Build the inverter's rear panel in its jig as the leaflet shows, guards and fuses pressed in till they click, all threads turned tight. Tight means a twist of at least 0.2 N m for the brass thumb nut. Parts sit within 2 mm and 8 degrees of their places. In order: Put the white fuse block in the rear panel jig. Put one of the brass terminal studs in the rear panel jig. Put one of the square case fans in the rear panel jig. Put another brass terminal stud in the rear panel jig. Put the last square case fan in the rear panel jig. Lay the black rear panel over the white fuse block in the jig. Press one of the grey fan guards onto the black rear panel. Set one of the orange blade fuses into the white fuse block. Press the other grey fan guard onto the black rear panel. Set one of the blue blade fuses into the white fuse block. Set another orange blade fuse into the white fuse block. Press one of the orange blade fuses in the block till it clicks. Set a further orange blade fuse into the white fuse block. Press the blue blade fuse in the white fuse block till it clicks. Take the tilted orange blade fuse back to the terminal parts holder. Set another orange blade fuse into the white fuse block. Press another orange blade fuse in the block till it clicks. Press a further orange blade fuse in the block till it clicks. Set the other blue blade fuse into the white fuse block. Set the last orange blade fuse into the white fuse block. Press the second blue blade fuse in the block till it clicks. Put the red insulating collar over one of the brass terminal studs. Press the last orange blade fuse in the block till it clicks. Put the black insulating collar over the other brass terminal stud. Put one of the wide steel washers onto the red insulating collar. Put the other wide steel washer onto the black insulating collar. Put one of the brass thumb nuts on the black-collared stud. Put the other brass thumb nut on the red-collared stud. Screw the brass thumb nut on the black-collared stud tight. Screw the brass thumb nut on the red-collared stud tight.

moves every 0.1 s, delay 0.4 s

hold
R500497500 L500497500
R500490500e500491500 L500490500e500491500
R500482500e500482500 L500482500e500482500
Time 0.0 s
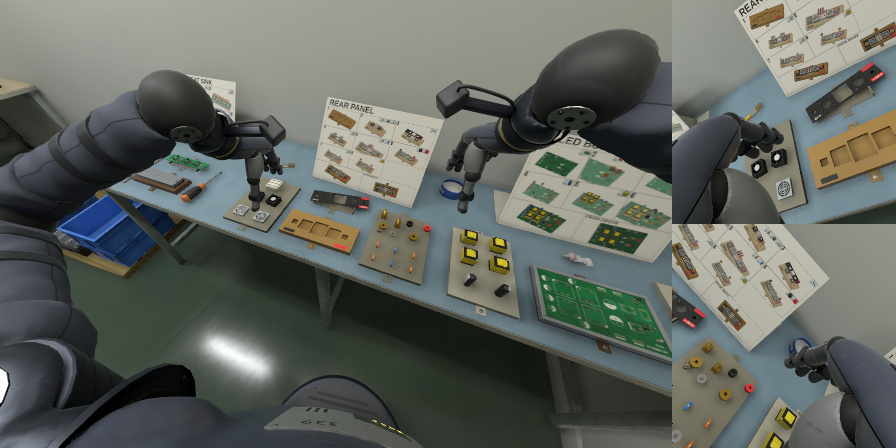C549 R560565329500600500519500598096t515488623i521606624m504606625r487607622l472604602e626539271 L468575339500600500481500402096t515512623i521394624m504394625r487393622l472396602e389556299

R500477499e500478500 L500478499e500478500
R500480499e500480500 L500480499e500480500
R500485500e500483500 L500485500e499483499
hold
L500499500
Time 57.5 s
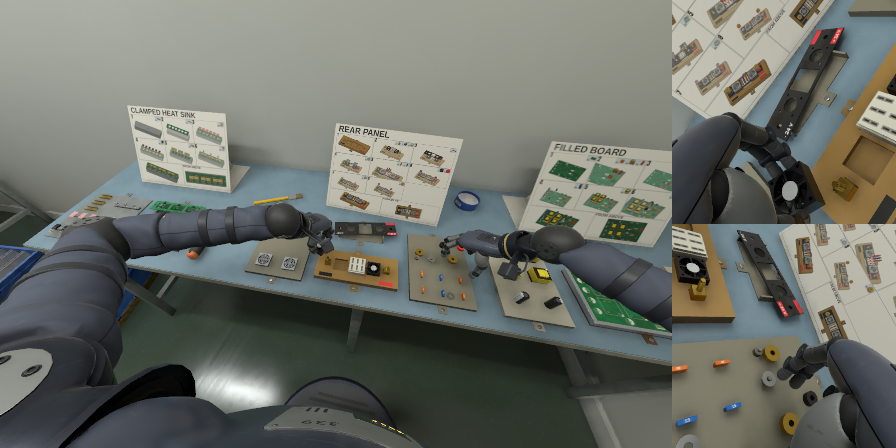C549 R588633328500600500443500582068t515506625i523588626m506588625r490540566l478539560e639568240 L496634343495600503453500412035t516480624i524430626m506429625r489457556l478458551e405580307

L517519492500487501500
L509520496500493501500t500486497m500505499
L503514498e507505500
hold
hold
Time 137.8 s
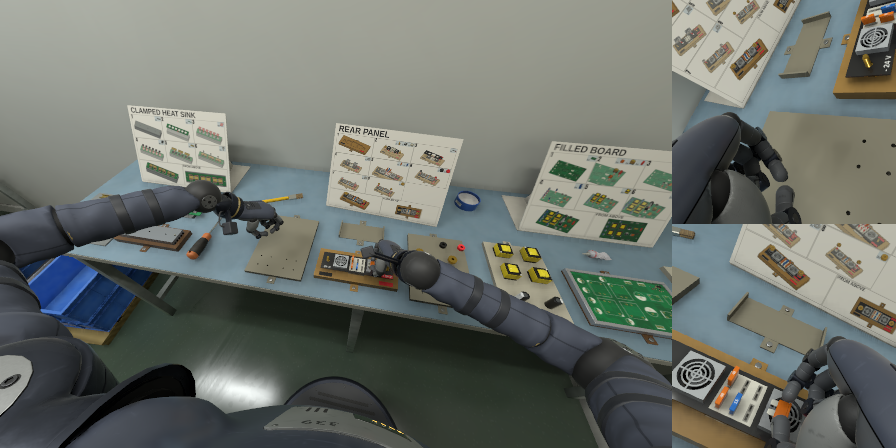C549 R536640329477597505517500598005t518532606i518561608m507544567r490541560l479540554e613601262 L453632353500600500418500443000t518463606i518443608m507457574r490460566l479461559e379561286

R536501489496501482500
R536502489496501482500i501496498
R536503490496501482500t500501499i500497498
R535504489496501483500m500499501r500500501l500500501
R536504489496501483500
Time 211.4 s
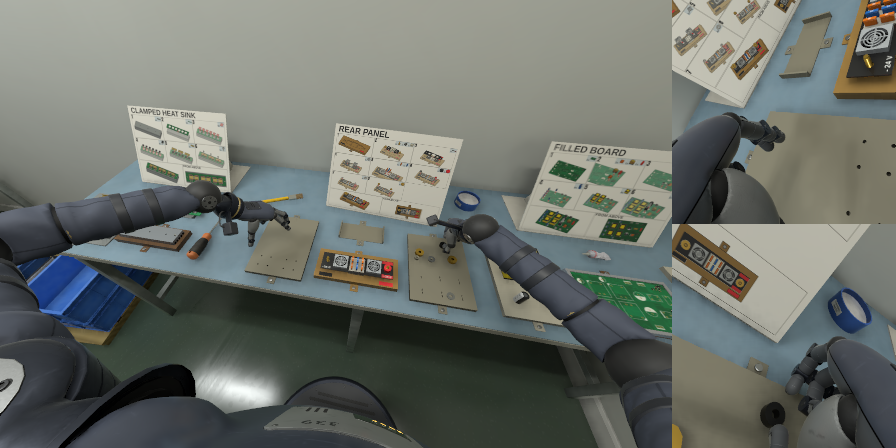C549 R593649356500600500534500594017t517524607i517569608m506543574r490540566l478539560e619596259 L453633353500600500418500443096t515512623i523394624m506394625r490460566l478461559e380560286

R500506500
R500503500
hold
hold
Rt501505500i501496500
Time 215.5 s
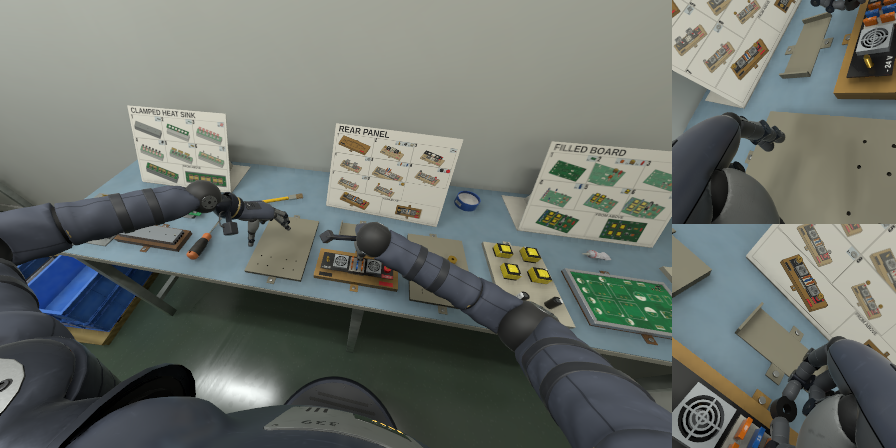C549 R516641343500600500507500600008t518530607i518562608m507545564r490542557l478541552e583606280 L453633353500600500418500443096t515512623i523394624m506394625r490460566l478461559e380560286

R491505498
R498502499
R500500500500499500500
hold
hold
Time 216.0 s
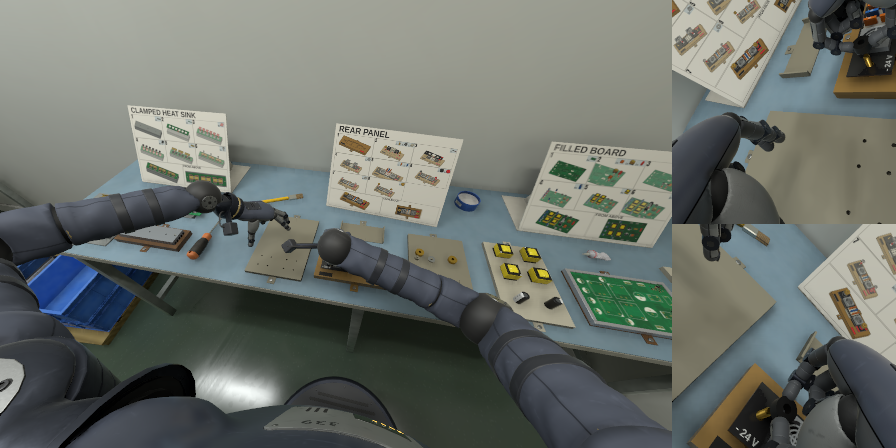C549 R499643339500600500501500600008t518530607i518562608m507545564r490542557l478541552e572607282 L453633353500600500418500443096t515512623i523394624m506394625r490460566l478461559e380560286

hold
hold
R500501499t499502498i501495497
R500503499
R500504500
R500504500
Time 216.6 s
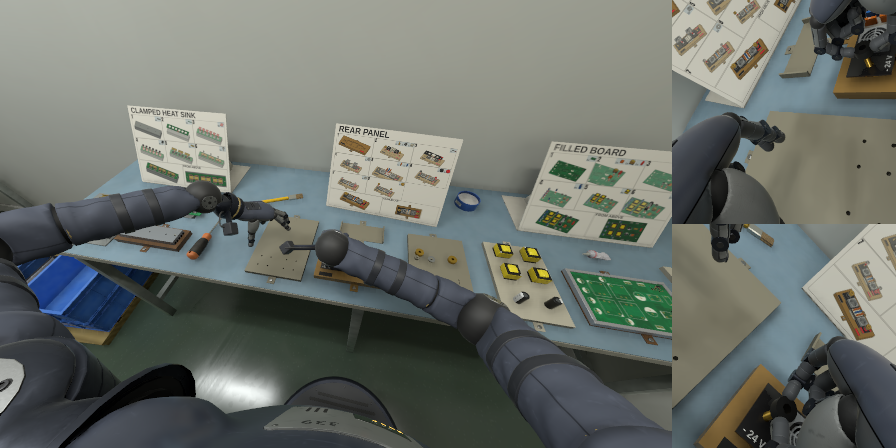C549 R498643340500600500500500600008t518530607i518562608m507545564r490542557l478541552e572607282 L453633353500600500418500443096t515512623i523394624m506394625r490460566l478461559e380560286

R500505500
R500506500
R500507500
R500507500
R500506500
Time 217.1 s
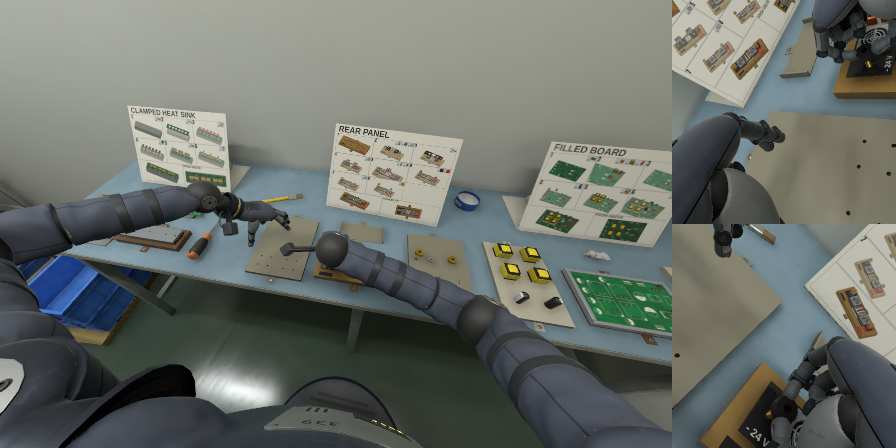C549 R498645339500600500500500600008t517530606i518562608m507545564r490542557l478541552e572608281 L453633353500600500418500443096t515512623i523394624m506394625r490460566l478461559e380560286

R500504500
hold
hold
hold
Rt500501500i501497499
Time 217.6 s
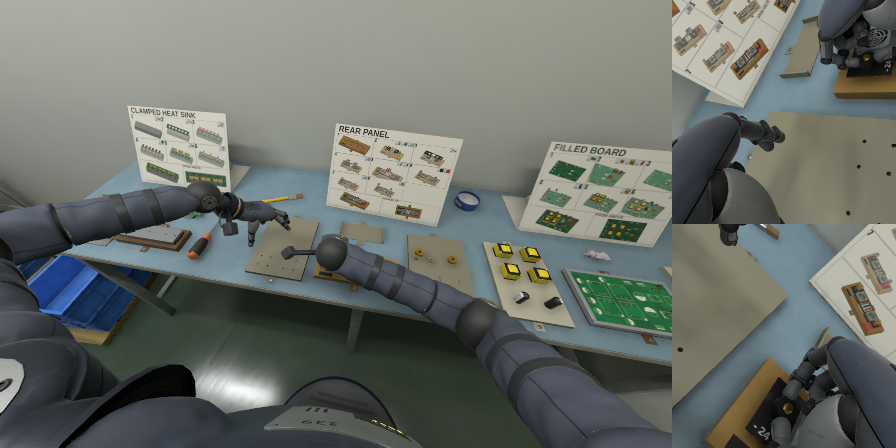C549 R498648339500600500500500600008t517530606i518562608m507545564r490542557l478541552e572609280 L453633353500600500418500443096t515512623i523394624m506394625r490460566l478461559e380560286

Rt500499500i500499500
Rt500498500i500502500
Rt500497500i499503500
Rt500496500i500504499
Rt499496500i499505500m500499502r500500502l500500502
Rt500498500m500499506l501498503
Rm500500506r500498506l501498503
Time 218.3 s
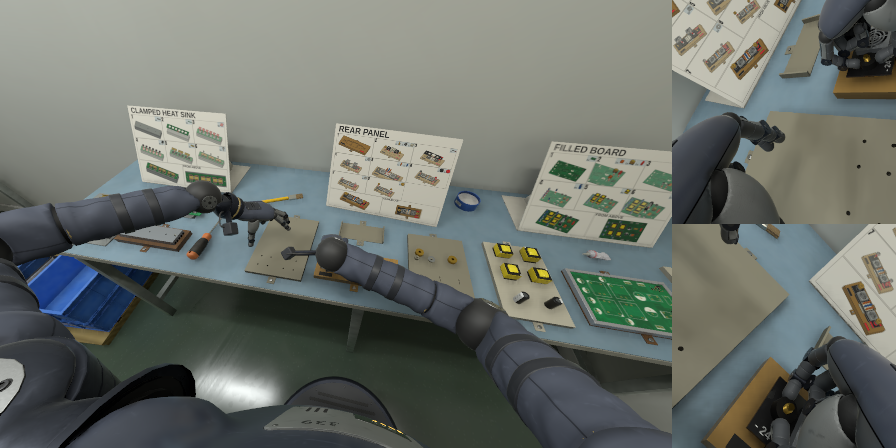C549 R498648339500600500500500600011t517528607i518564608m507545564r490542557l478541552e572609280 L453633353500600500418500443096t515512623i523394624m506394625r490460566l478461559e380560286

R501496500i500501500m500500506l500499502
R501487500m500500504r500499504l500500502
R509483500m500500503l500500502
R524487501500499500500r500500502
R540494501500498500500l500500502e537495494
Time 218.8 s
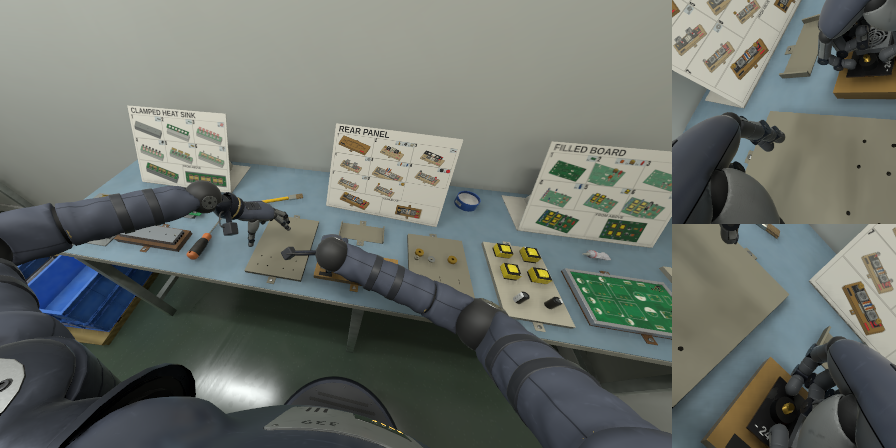C549 R498648339500600500500500600016t517525607i517569608m507544570r491541562l479539555e572609280 L453633353500600500418500443096t515512623i523394624m506394625r490460566l478461559e380560286

R550497502500497500500e546493490
R554499502500496500500l500500502e548492485
R554500502500496500500r500500501e546491482
R554500502500497500500e544490479
R554501502500497500500e542488478
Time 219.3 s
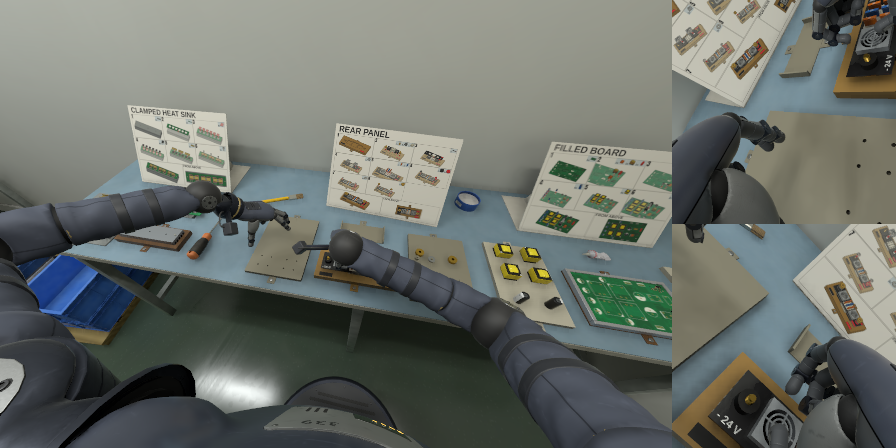C549 R513642340500600500498500600016t517525607i517569608m507544574r491540565l478539558e586606278 L453633353500600500418500443096t515512623i523394624m506394625r490460566l478461559e380560286

R554502502500497500500
R554502502500497500500
R554503501499497500500
R554504501499497500500
R553504502500497500500
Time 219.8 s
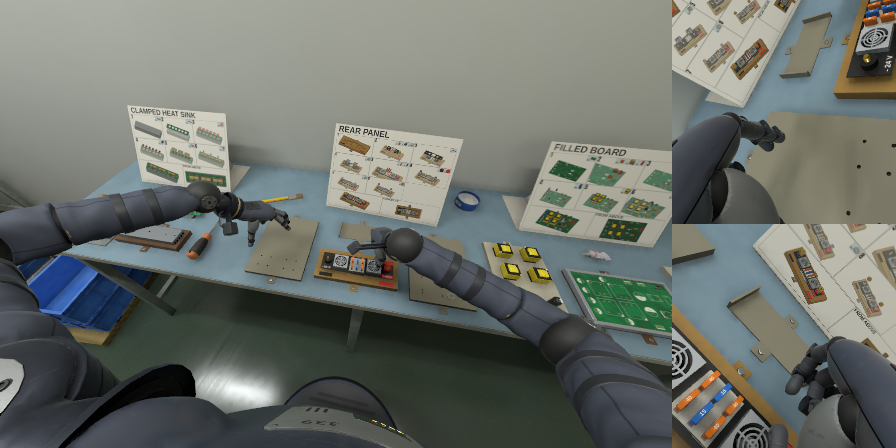C549 R539642341500600501492499600016t517525607i517569608m507544574r491540566l478539559e609600267 L453633353500600500418500443096t515512623i523394624m506394625r490460566l478461559e380560286

R550505502500497500500e524482479
R542506502500497500500e518484484
R531507501
R519506501500499500500
hold
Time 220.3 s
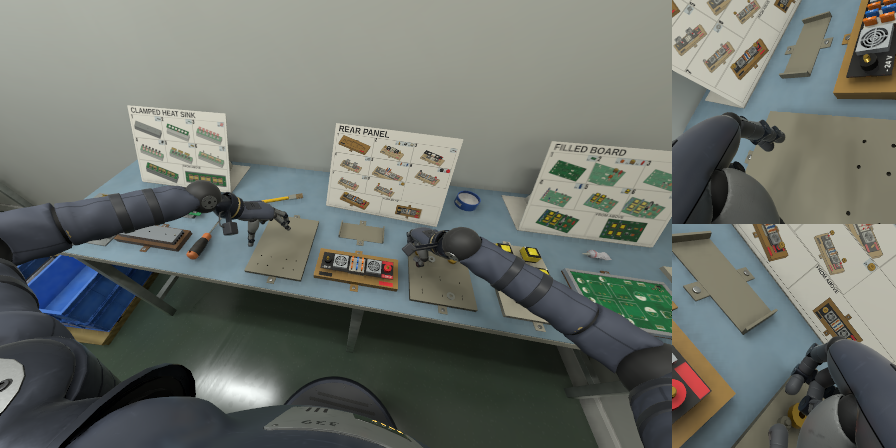C549 R568644342500600500486500599016t517525607i517569608m507544574r491540566l478539559e624592255 L453633353500600500418500443096t515512623i523394624m506394625r490460566l478461559e380560286

R501501500
hold
hold
R499503500
R499507500
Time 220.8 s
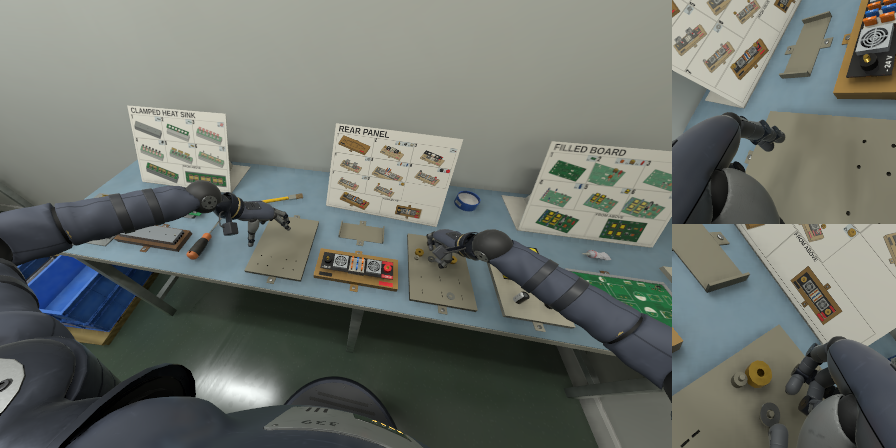C549 R580647343500600500483500599016t517525607i517569608m507544574r491540566l478539559e627589251 L453633353500600500418500443096t515512623i523394624m506394625r490460566l478461559e380560286

R500510500
R501510499
R500508499
R500505500
hold
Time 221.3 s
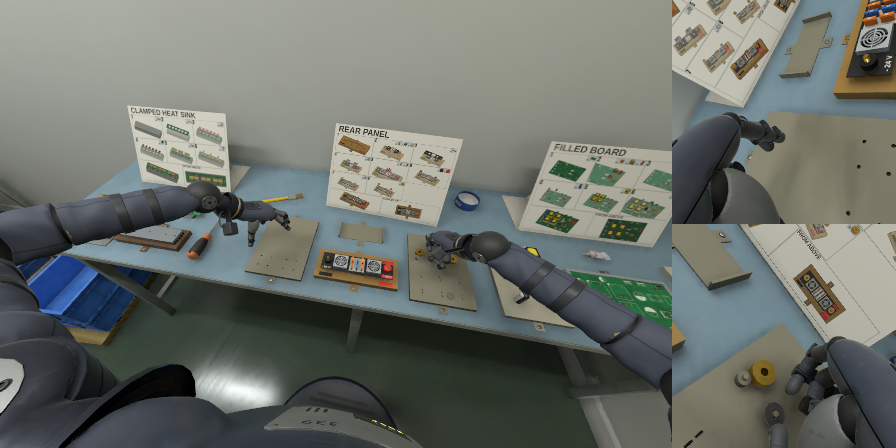C549 R580650343500600500483500599016t517525607i517569608m507544574r491540566l478539559e627590251 L453633353500600500418500443096t515512623i523394624m506394625r490460566l478461559e380560286

R500501500
Rt500504500i500496500
Rt500505500i500495500
Ri501495500
Ri501495500
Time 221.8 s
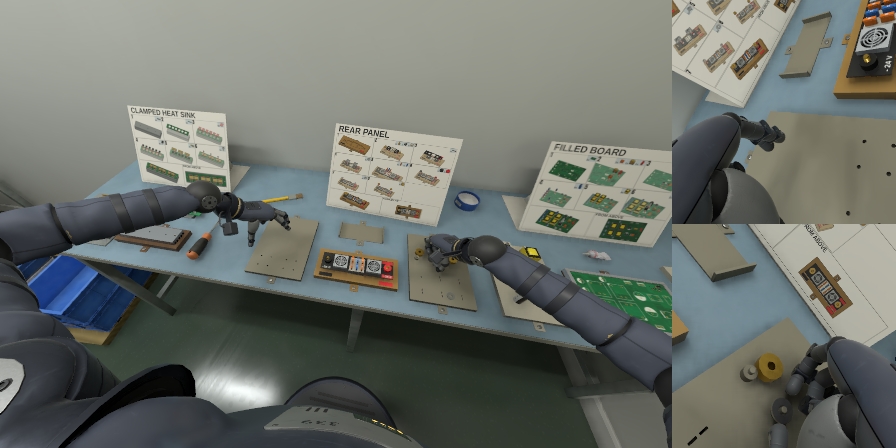C549 R580652342500600500483500599016t517525607i517569608m507544574r491540566l478539559e626591251 L453633353500600500418500443096t515512623i523394624m506394625r490460566l478461559e380560286

Ri501495500
Rt500502500i500495500
Rt500499499i500499499
Rt500502498i500498498m500500499r500500498l501500499
R500500500t501503498i501497498m500500497r500500497l501500497
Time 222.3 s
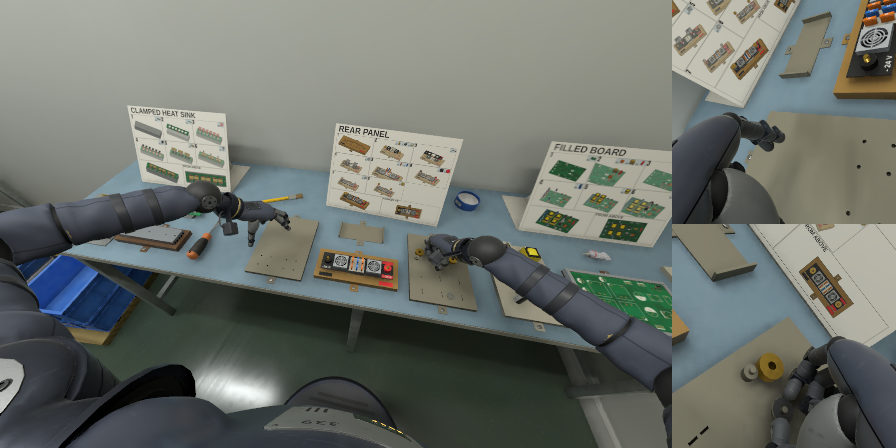C549 R580652343500600500483500599008t517530607i518561608m507544574r491540566l478539559e626591251 L453633353500600500418500443096t515512623i523394624m506394625r490460566l478461559e380560286

R500498500t501504499i501496499
R500496500m500500497r500500497l500500497
R500493500m500500497r499500497
R500490500t500503498m500500497l500500498
R500489500m500500497r500500497l500501498
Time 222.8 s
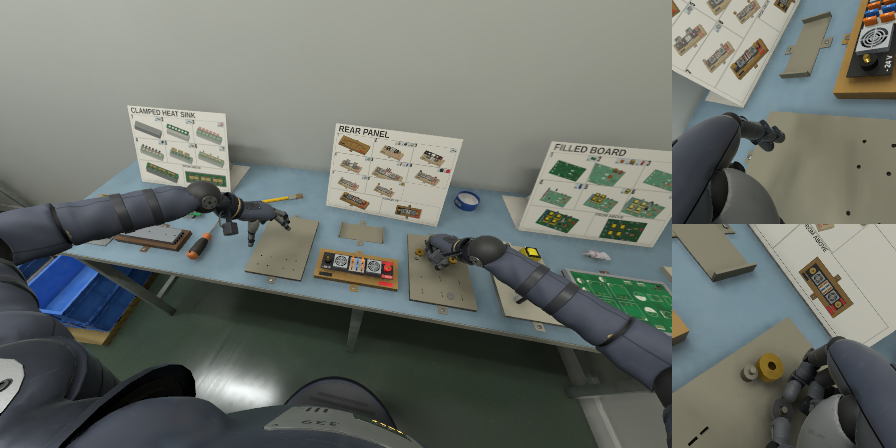C549 R579652342500600500483500599007t518531607i518561608m507544571r491540563l479539557e626591251 L453633353500600500418500443096t515512623i523394624m506394625r490460566l478461559e380560286

R500490500
R500494500m500500497r500501498l500501498
hold
R500499500
Rm500501499r500501499
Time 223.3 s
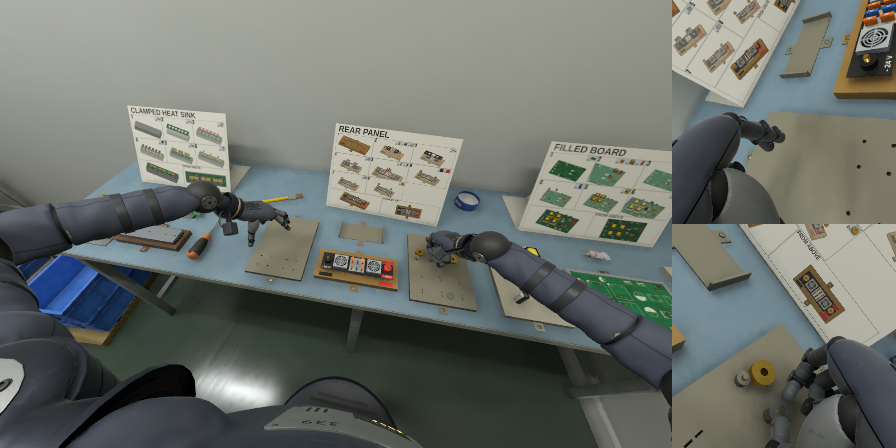C549 R580647343500600500483500599007t517531607i518561608m507544567r490540559l478540554e627589251 L453633353500600500418500443096t515512623i523394624m506394625r490460566l478461559e380560286

hold
hold
R492495497
R482489494
R469488491
R459489489
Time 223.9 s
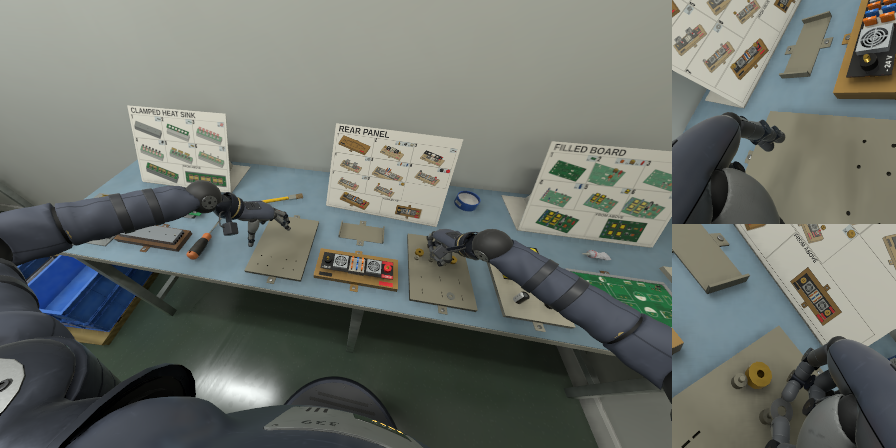C549 R580647343500600500483500599007t517531607i518561608m507545564r490542558l478541552e627589251 L453633353500600500418500443096t515512623i523394624m506394625r490460566l478461559e380560286

R453492486
R452495486e484512516
R454498486
R458500488
R469505490
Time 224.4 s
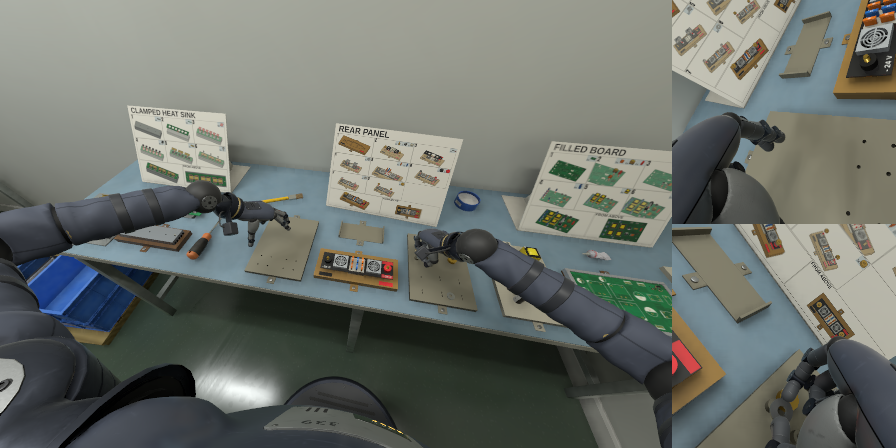C549 R560641337500600500483500599007t517531607i518561608m507545564r490542558l478541552e623593255 L453633353500600500418500443096t515512623i523394624m506394625r490460566l478461559e380560286

R480508493
R491506497
hold
hold
hold
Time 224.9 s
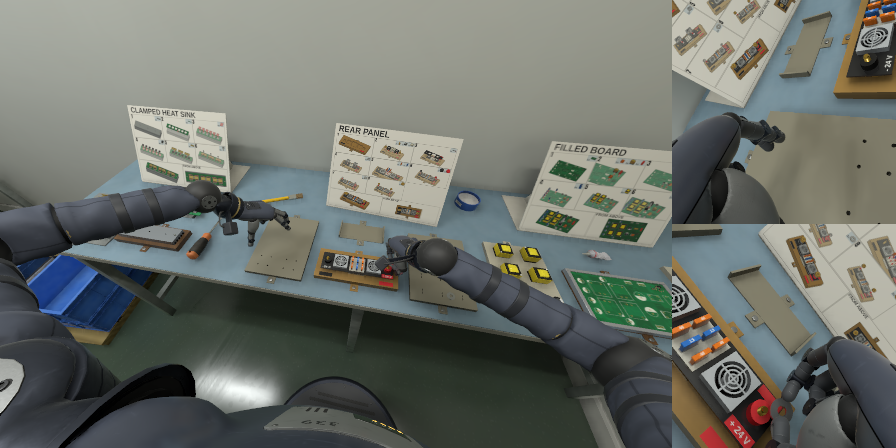C549 R543642332500600500483500599007t517531607i518561608m507545564r490542558l478541552e614599261 L453632353500600500418500443096t515512623i523394624m506394625r490460566l478461559e380560286

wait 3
R500498500499500503500
R500497500497500506500
R501500500496500507500
R501503500496500507500
hold
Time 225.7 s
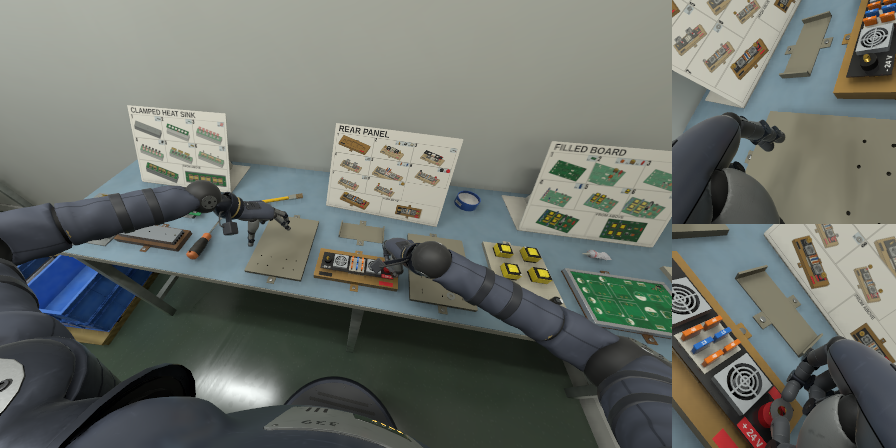C549 R543643331500600500483500599007t517531607i518561608m507545564r490542558l478541552e614600261 L453632353500600500418500443096t515512623i523394624m506394625r490460566l478461559e380560286

hold
hold
hold
hold
hold
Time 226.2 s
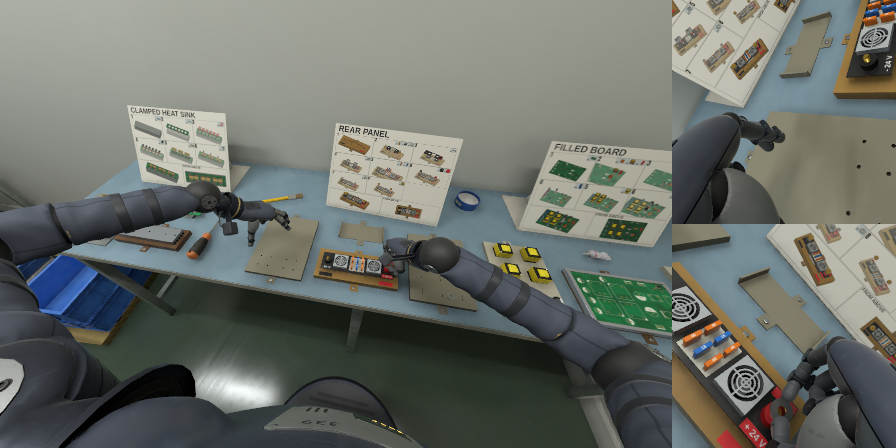C549 R542643331490599494483504598007t517531607i518561608m507545564r490542558l478541552e615599260 L453632353500600500418500443096t515512623i523394624m506394625r490460566l478461559e380560286

hold
R500501500500500501500
R500502500
R501503500
R500504500
R500505500
R500505500
R500503500
hold
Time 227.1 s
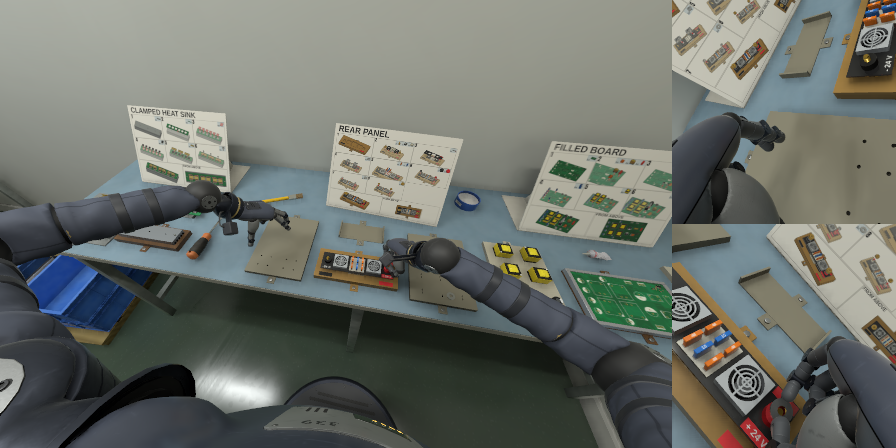C549 R543644331489599494483504598007t517531607i518561608m507545564r490542558l478541552e616600259 L453632353500600500418500443096t515512623i523394624m506394625r490460566l478461559e380560286

hold
Rt500502499i500496498
Rt500501499i500499499
Rt500499500i500501500
Rt500497500i500502500
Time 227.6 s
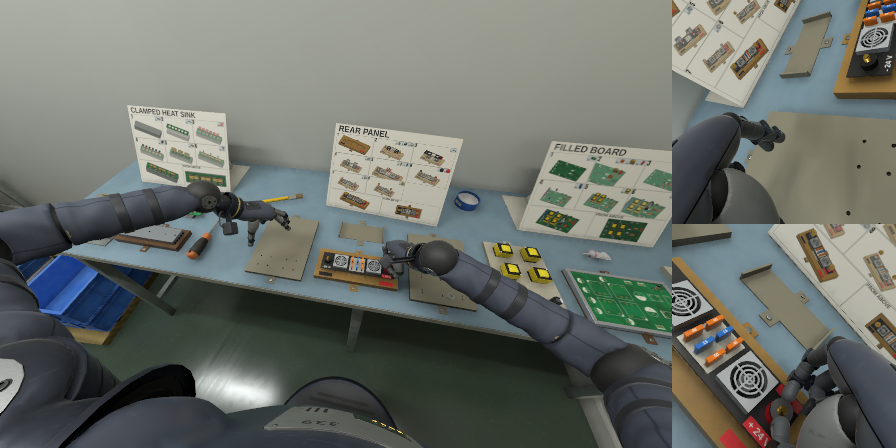C549 R542646331489599494483504598007t517531607i518561608m507545564r490542558l478541552e615600259 L453632353500600500418500443096t515512623i523394624m506394625r490460566l478461559e380560286

Rt500496501i500504500
Rt499494500i499508500m500499503r500500502l500500502
Rt500496500m500499505r500499504l500500503
Rt500498499m500500506l500499503
R501499499m500500506r500500504l500500503
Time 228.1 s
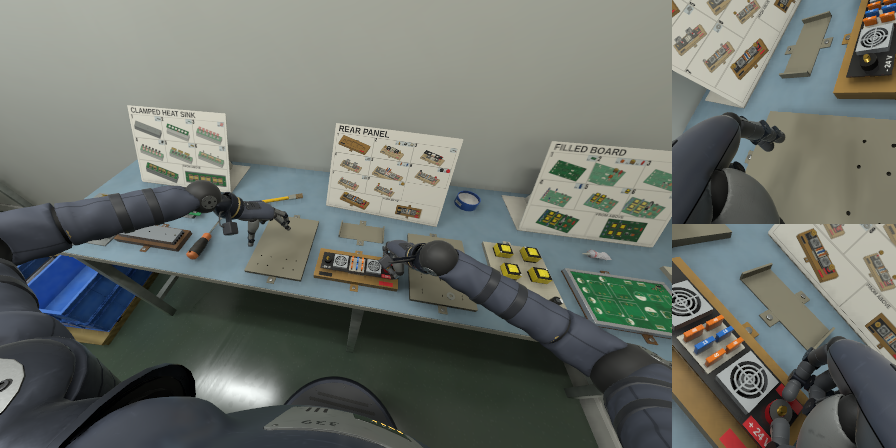C549 R542646331489599494483504598011t517528607i518563608m507545564r490542558l478541552e615600259 L453632353500600500418500443096t515512623i523394624m506394625r490460566l478461559e380560286

R505494498i500500499m500500505l500500502
R512489495501500499500r500500502
R525491490502500498500r500500502l500500501
R536497484501500497500l500500501e526483475
R543501481501500497500r500500502e529479469
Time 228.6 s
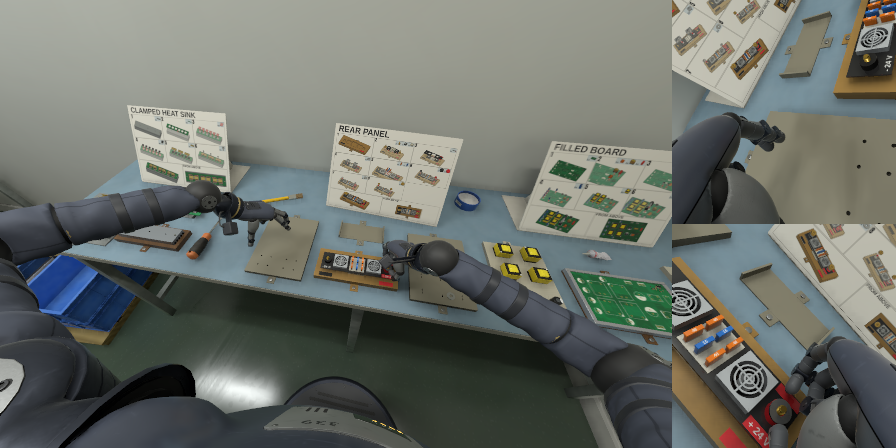C549 R543645331489599494483504598017t517524607i517570608m507544573r490541563l478540557e616600259 L453633353500600500418500443096t515512623i523394624m506394625r490460566l478461559e380560286

R545503480501500497500r500499501
R546505479502500497500l501499502
R546505480502500497500
R543507482501500497500l501499501
R538509484501500497500
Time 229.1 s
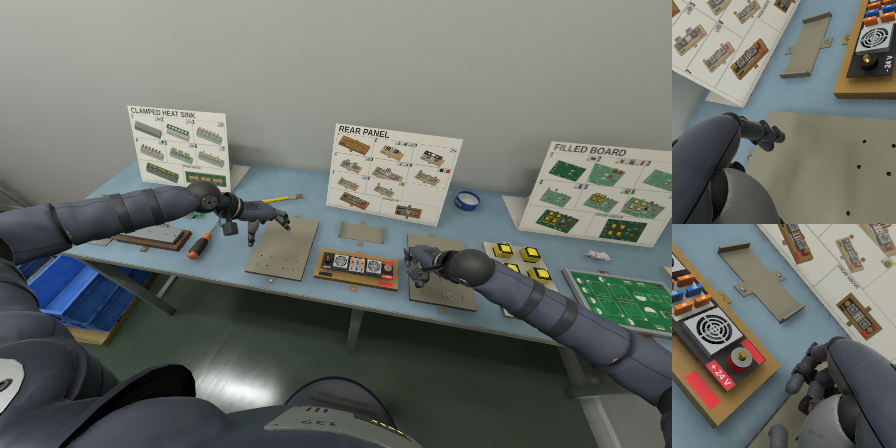C549 R562643323494600497483502599017t517524607i517569607m507544574r490541566l478540558e629591245 L453633353500600500418500443096t515512623i523394624m506394625r490460566l478461559e379560286

R529511487501500497500
R519511492
R509507496
hold
hold
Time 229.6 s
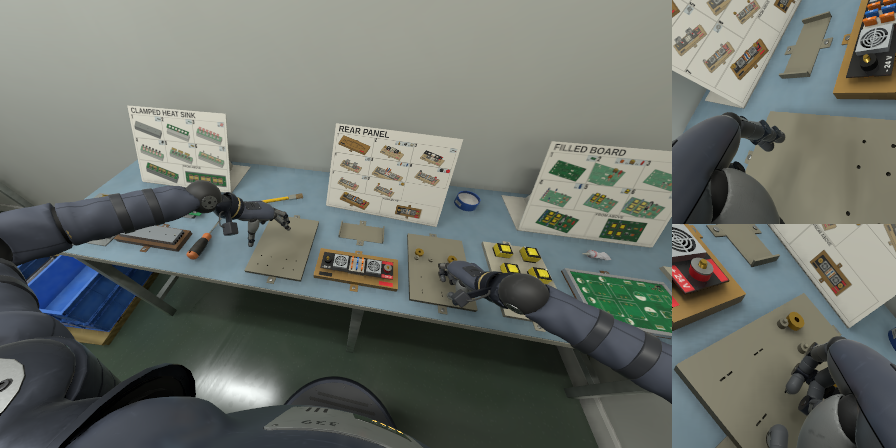C549 R584648314500600500483500599017t517524607i517569607m507544574r490540566l479539559e637580229 L453633353500600500418500443096t515512623i523394624m506394625r490460566l478461559e379560287

hold
R500503500
R500507500
R500510500
R500510500
R500508500
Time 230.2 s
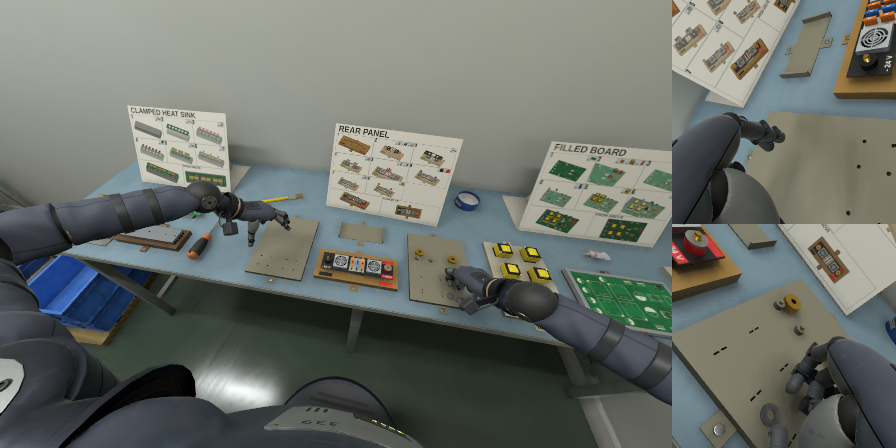C549 R586650313500600500483500599017t517524607i517569607m507544574r490540566l479539559e638579228 L453633353500600500418500443096t515512623i523394624m506394625r490460566l478461559e380560286

R500505500
hold
R500501499
Rt500504500i500496501
Rt500505500
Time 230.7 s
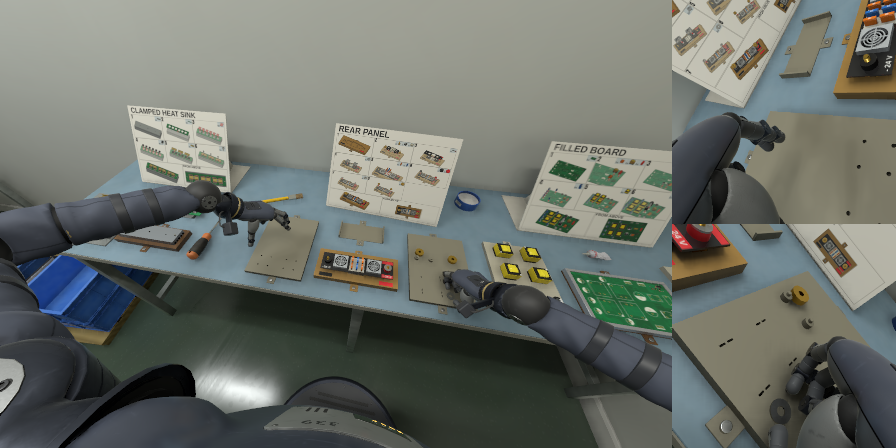C549 R586654313500600500483500599017t517524606i517569607m507544574r490540566l479539559e637582228 L453633353500600500418500443096t515512623i523394624m506394625r490460566l478461559e380560286

Ri500496501
R500501500i500495500
Rt500502500
Ri500495500
Rt500503500i500496501
Rt500500499i500499499
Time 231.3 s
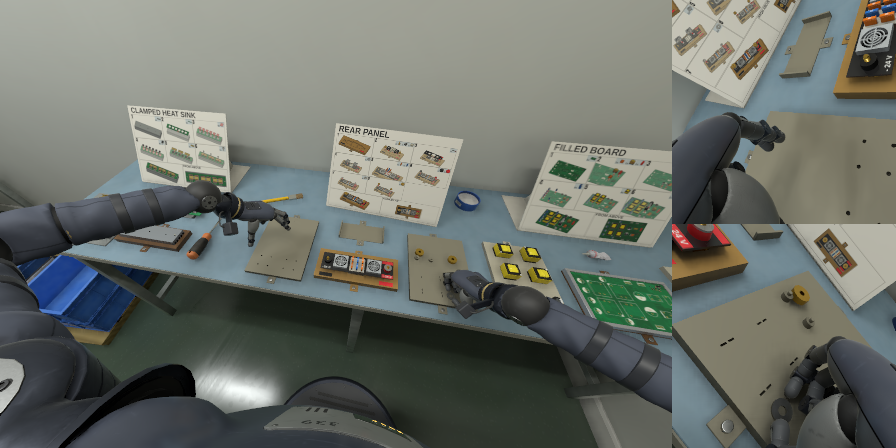C549 R586654313500600500483500599009t517530606i518563607m507544574r490540566l479539559e637582228 L453633353500600500418500443096t515512623i523394624m506394625r490460566l478461559e380560286

Rt501502498i501498498m500500497r500500497l500500498
hold
Rt501504499i501496499m500500497r500500497l501500497
R500498500m500500497r500500497
R500496500m500500497r500500497l501500498
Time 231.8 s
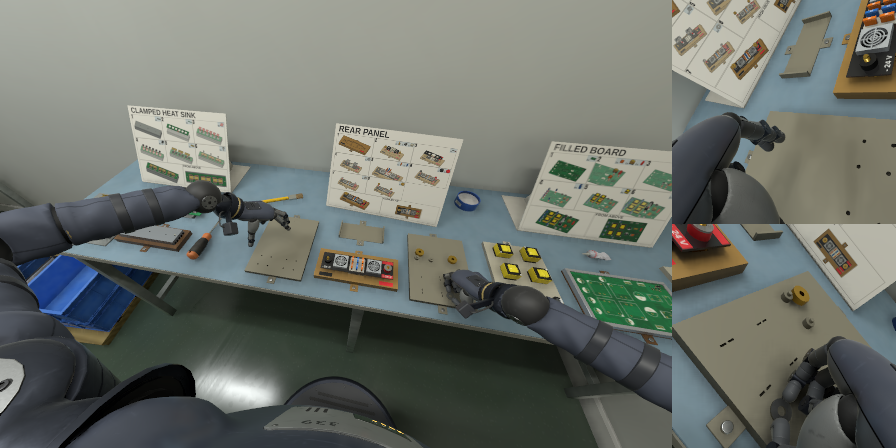C549 R586654313500600500483500599008t517530606i518561607m507544573r490540565l479539559e637582228 L453633353500600500418500443096t515512623i523394624m506394625r490460566l478461559e380560286

R500493500m500500497r500500497l500500498
R500490500
R500489500t500503498m500500497r500501498l500501498
R500490500
R500494500
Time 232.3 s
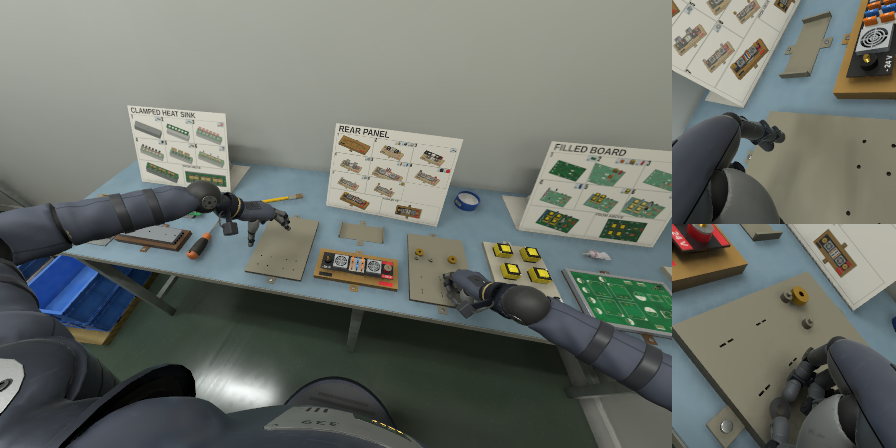C549 R586653313500600500483500599007t518531607i518561608m507544568r491540560l479539555e637581228 L453633353500600500418500443096t515512623i523394624m506394625r490460566l478461559e380560286

Rr499501499l500501499
hold
hold
R490495503
R478490507
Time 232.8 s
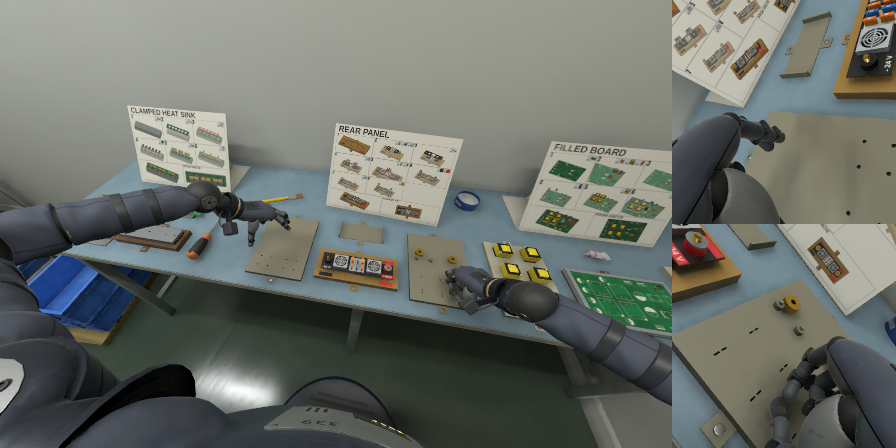C549 R586649313500600500483500599007t518531607i518562608m507544565r490541558l479541553e638579227 L453633353500600500418500443096t515512623i523394624m506394625r490460566l478461559e380560286

R464489511e490517524
R455491514
R449493516
R447494516
R447494516
R447495516e466524541
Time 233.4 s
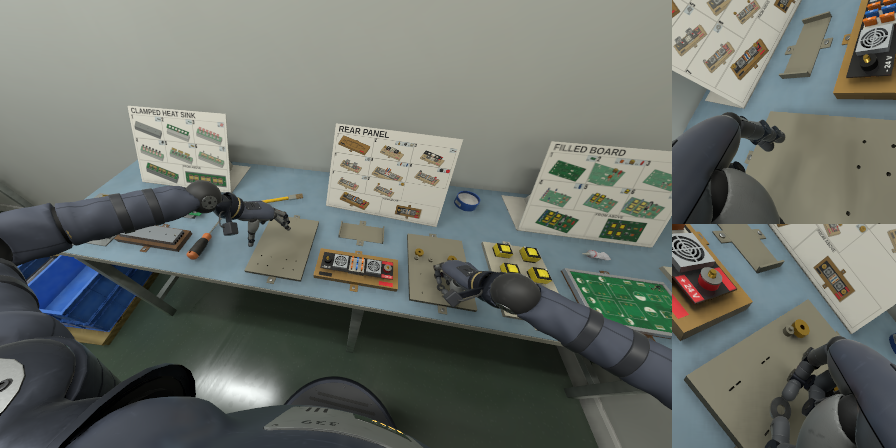C549 R572645317500600500483500599007t518531607i518562608m507544565r490541558l478541553e633586237 L453633353500600500418500443096t515512623i523394624m506394625r490460566l478461559e380560287

R447496516e463520541
R446496516e459518538
R446497516e456515535
R447497516e454511533
R447498516e453508531
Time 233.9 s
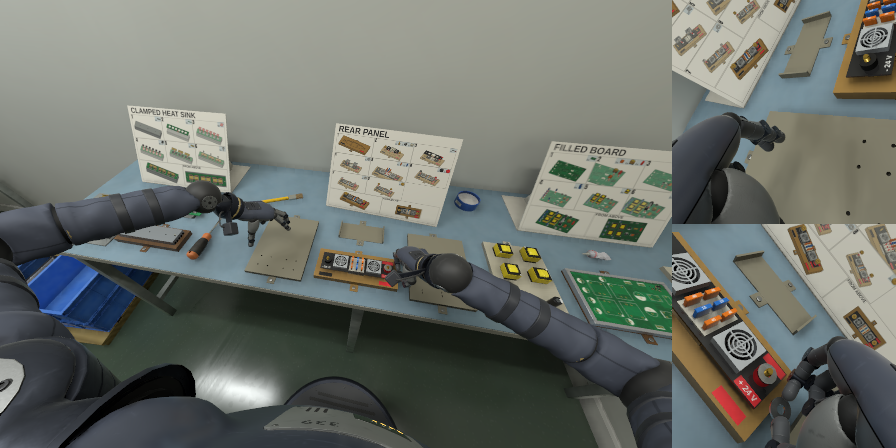C549 R541642327500600500483500599007t518531607i518562608m507544565r490541558l478541553e616600258 L453632353500600500418500443096t515512623i523394624m506394625r490460566l478461559e380560286

R447499516e452506528
R449499515e453503524
R454501513e457501519
R466504510
R478507506
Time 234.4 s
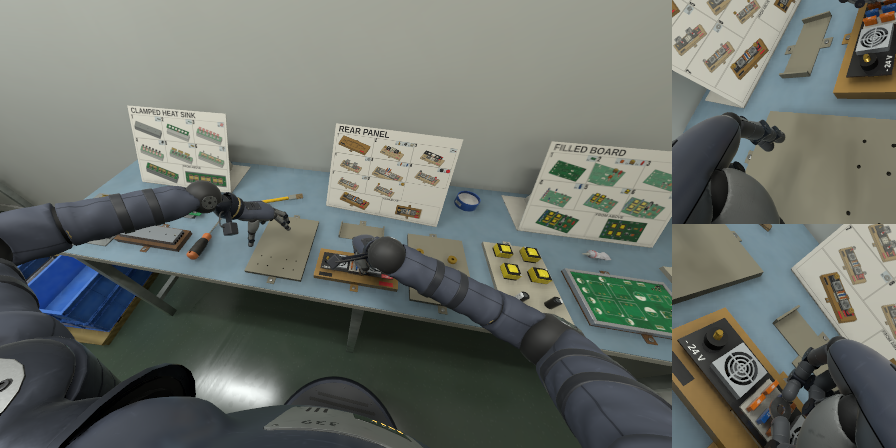C549 R512641335500600500483500599007t518531607i518562608m507544565r490541558l478541553e591606275 L453633353500600500418500443096t515512623i523394624m506394625r490460566l478461559e380560286

R490505503
R497502501
R500500500
hold
hold
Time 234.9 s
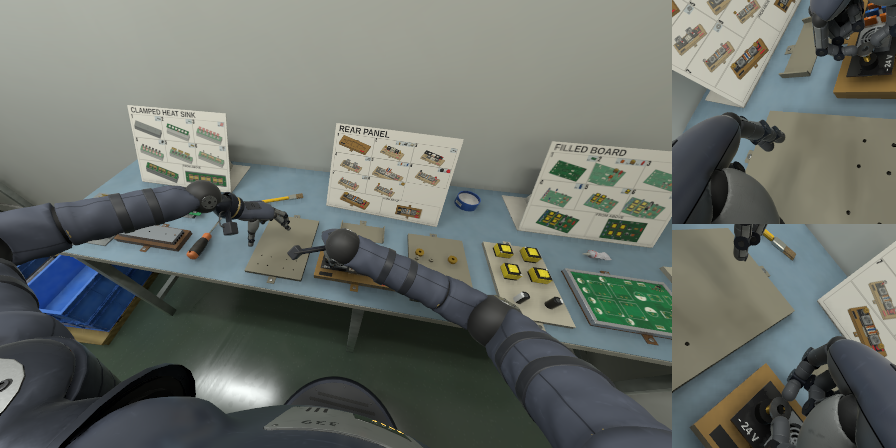C549 R499643339500600500483500599007t518531607i518562608m507544565r490541558l478541553e576607281 L453633353500600500418500443096t515512623i523394624m506394625r490460566l478461559e380560286

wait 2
R500501500
R500502500
R500503500
R501504500
R501505500
R501505500
